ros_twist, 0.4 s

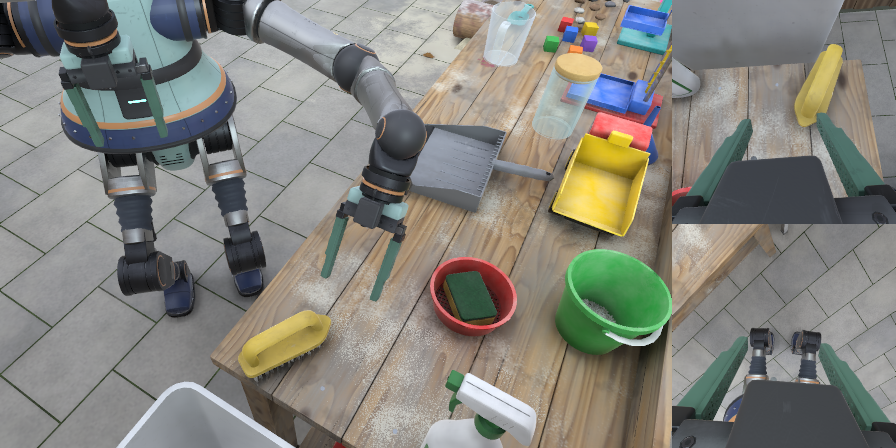R 410 30 299, 0 0 -100, 0 -100 0, 80. L 644 311 146, 41 -40 -82, -68 -73 1, 72. Camera 1026 183 731, -64 17 -75, 25 97 1

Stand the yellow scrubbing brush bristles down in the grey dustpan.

right_twist: {linear: {x: 0.000, y: 0.000, z: 0.000}, angular: {x: 0.00, y: 0.00, z: 0.00}}
right_gripper: {position: 0.080}
left_twist: {linear: {x: 0.020, y: -0.201, z: -0.017}, angular: {x: 0.07, y: 0.04, z: -0.59}}
left_gripper: {position: 0.072}
